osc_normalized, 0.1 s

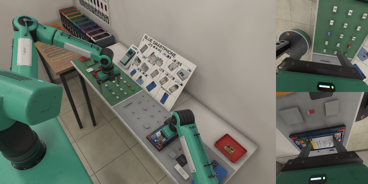R 557 -24 34, 0 31 -95, -100 -1 -1, 77. L 486 388 86, 0 0 -100, 100 2 0, 110. Base. Camera 138 -329 839, 43 55 -71, 80 -61 1

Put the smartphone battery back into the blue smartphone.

[0.000, 0.000, 0.000, 0.000, 0.000, 0.000, -0.67, 0.000, 0.000, 0.000, 0.000, 0.000, 0.000, -1.00, 0.000, 0.000, 0.000]
